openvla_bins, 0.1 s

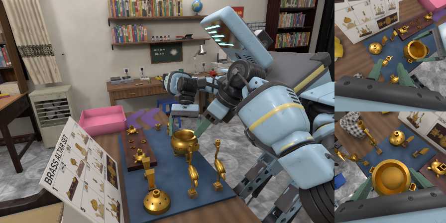R 69 93 799, -7 98 -19, -97 -3 23, 98. L 104 57 610, -46 71 54, 47 -32 82, 40. Base. Camera 533, -5 -94 -34

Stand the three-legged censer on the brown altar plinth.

119 121 132 129 132 129 204 128 128 128 128 128 128 94 128 128 128
